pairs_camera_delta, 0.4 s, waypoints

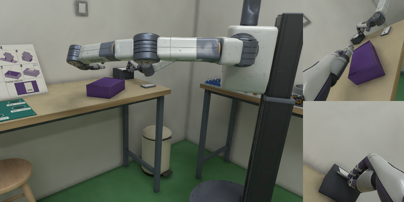R -166 -229 1606, -50 34 79, -32 -93 19, 0, tips 15 38 125, 21 51 126, 4 52 125, -13 50 122, -28 49 109. L -288 -103 1130, -1 76 64, -6 64 -76, 28, tips 55 -104 74, 27 -141 101, 4 -153 102, -18 -145 97, -39 -121 88. Camera 1186, 3 -95 -31

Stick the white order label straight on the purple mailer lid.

R: position x=-5 y=-41 z=-4 rotation rx=+2.3 ry=-0.5 rz=+1.6 grip=+1 thumb thumb_x=+1 thumb_y=+13 thumb_z=-4 index index_x=-1 index_y=-10 index_z=-3 middle middle_x=+0 middle_y=-3 middle_z=-1 ring ring_x=+1 ring_y=-4 ring_z=-2 little little_x=+0 little_y=+0 little_z=+0 | L: position x=+0 y=+0 z=+0 grip=+1 thumb thumb_x=+0 thumb_y=+0 thumb_z=+0 index index_x=+0 index_y=-3 index_z=-4 middle middle_x=+0 middle_y=+0 middle_z=+0 ring ring_x=+0 ring_y=+0 ring_z=+0 little little_x=-1 little_y=-1 little_z=-2
